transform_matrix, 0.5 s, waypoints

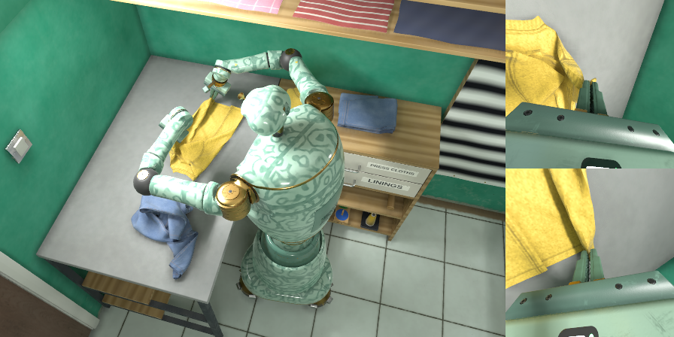R 637 -226 55, 33 8 -94, 92 19 34, 4. L 589 97 117, 49 6 -87, 86 11 50, 3. Base. Camera -374 668 1501, 36 -40 -84, -78 -63 -2
right matrix: -0.208 0.921 0.330 0.637 0.978 0.193 0.076 -0.226 0.006 0.339 -0.941 0.055; gripper: 0.004
left matrix: -0.119 0.861 0.495 0.589 0.993 0.105 0.056 0.097 -0.004 0.498 -0.867 0.117; gripper: 0.003
base: 0.000 0.000 0.000

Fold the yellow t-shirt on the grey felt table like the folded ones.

right matrix: -0.201 0.888 0.414 0.610 0.980 0.179 0.093 -0.233 0.009 0.425 -0.905 0.054; gripper: 0.000
left matrix: -0.303 0.805 0.511 0.528 0.953 0.257 0.161 0.084 -0.002 0.535 -0.845 0.107; gripper: 0.006
